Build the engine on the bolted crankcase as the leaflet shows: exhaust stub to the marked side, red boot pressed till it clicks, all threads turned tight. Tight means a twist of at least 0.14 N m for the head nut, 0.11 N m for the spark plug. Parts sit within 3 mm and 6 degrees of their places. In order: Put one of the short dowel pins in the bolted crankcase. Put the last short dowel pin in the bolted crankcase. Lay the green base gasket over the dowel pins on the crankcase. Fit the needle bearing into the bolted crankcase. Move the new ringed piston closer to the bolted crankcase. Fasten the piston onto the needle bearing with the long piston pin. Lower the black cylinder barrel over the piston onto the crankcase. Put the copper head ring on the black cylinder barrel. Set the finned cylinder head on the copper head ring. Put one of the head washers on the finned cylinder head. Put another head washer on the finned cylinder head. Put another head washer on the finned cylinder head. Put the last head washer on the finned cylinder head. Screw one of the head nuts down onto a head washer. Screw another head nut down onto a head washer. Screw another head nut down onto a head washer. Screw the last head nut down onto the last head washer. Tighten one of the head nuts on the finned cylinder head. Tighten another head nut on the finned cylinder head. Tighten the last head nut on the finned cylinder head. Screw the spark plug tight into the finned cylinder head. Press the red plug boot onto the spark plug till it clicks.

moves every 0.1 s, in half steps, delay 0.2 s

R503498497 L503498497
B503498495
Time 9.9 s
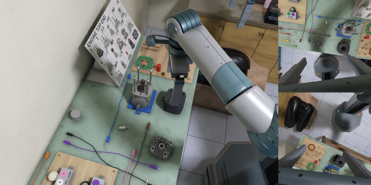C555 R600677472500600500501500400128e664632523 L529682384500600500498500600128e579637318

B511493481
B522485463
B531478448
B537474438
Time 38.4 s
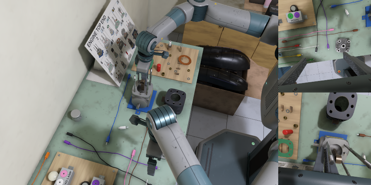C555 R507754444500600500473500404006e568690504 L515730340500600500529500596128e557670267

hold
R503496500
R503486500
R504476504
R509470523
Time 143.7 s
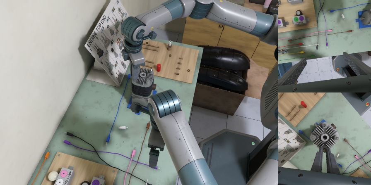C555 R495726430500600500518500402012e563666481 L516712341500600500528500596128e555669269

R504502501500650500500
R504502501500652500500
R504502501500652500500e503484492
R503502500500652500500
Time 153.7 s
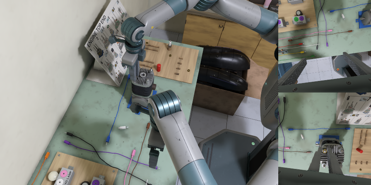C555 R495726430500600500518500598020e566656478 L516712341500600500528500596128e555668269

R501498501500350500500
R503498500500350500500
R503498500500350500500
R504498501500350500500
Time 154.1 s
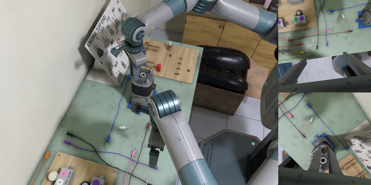C555 R495726430500600500438500578020e564660480 L516712341500600500528500596128e555668269

R503498503500350500500
R503498503500350500500e496518499
R503498503500350500500
R504498501500350500500
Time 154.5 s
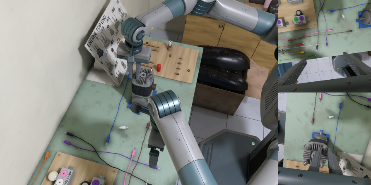C555 R495726430500600500400500504020e564663481 L516712341500600500528500596128e555668269

R504498501500350500500
R503498500500350500500
R504498501500350500500
R503498500500364500500
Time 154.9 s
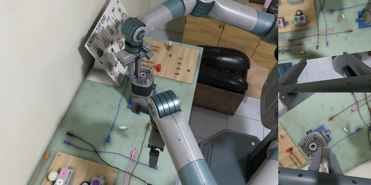C555 R495726430500600500431500427020e563666481 L516712341500600500528500596128e555669269

R504500501500406500500
R503498503500462500480
R504498501500522500500
R503498500500570500500
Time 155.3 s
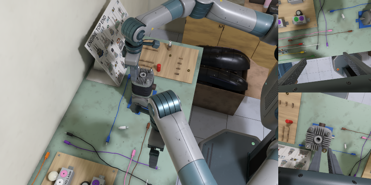C555 R495726430500600500484500401015e563668482 L516712341500600500528500596128e555669269

R503498500500608500500e501486490
R503498500500632500500
R503498500500644500500
R503498500500650500500
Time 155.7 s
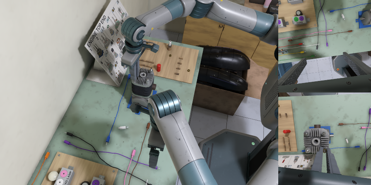C555 R495727430500600500439500421012e563666481 L516712341500600500528500596128e555668269

R503498500500650500500
R503498500499650501500
R503498500499650501500
R503498500499650501500
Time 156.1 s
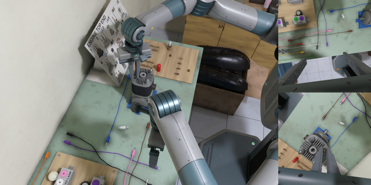C555 R495727430500600500401500483012e563664481 L516712341500600500528500596128e555668269

R503498500500650500500e504482487
R503498500500650500500
R503498500500650500500
R501496499500650500500
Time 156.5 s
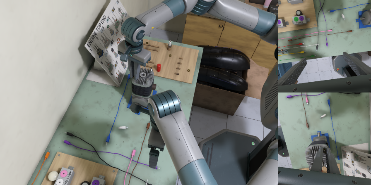C555 R495727430500600500430500571012e564660480 L516712341500600500528500596128e555669269

R503496500500650500500
R503496500501650501500
R501496501501650501500
R501496501501650501500
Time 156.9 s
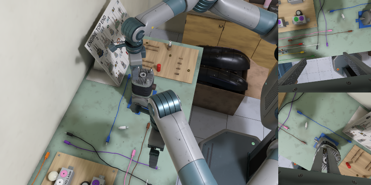C555 R495727430500600500508500600012e565657479 L516712341500600500528500596128e555669269

R501496501500652500500e504476479
R501496501500654500500
R501496501500656500500
R501496501501656501500
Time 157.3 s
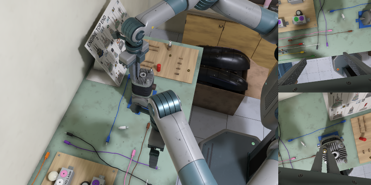C555 R495727430500600500581500559012e567653477 L516712341500600500528500596128e555668269

R501496501501658501500
R503496500500658500500
R503496500500636500500
R503496500500588500500
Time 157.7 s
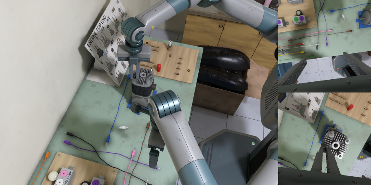C555 R495727430500600500596500474012e568648474 L516712341500600500528500596128e555668269

hold
hold
hold
hold
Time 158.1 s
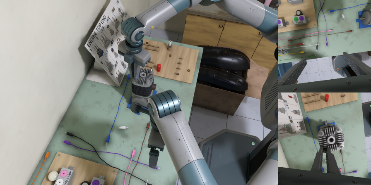C555 R495727430500600500580500440012e569646472 L516712341500600500528500596128e555668269

R503496500500466500510
R503496500500430500508
R503496500500390500500
R503498503500364500500
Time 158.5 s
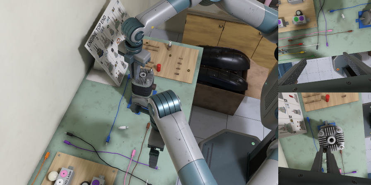C555 R495726430500600500587500451022e568647473 L516712341500600500528500596128e555668269

R503500506500350500500
R503500503499344501500
R504500501499344501500e489530511
R504498501500344500500
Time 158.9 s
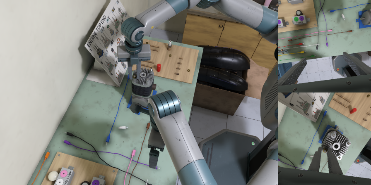C555 R495727430500600500596500529020e567652476 L516712341500600500528500596128e555668269

R504498501500346500500
R501498501500346500500
R501498501500348500500
R503498503499350501500
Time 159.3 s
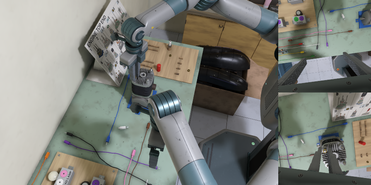C555 R495727430500600500538500592020e566656478 L516712341500600500528500596128e555669269

R504498501499350501500
R504498501499350501500
R504498501500350500500e493522499
R503498503500350500500
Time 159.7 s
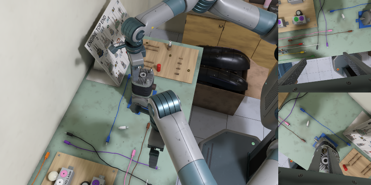C555 R495727430500600500455500589020e565660480 L516712341500600500528500596128e555669269

R503498500500350500500
R504500501500350500500
R503498500500350500500
R503498503500350500500
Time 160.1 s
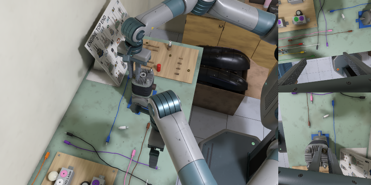C555 R495727430500600500403500525020e564663481 L516712341500600500528500596128e555669269

R504498501500350500500
R504498501500350500500
R504498501500350500500
R501498501500350500500e497514494
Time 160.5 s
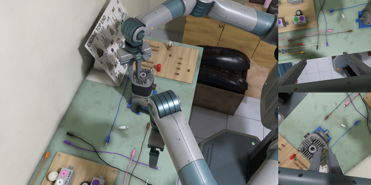C555 R495727430500600500418500443020e563666481 L516712341500600500528500596128e555669269

R501498501500364500500
R501498501500406500500
R504498501500458500480
R504498501500510500500
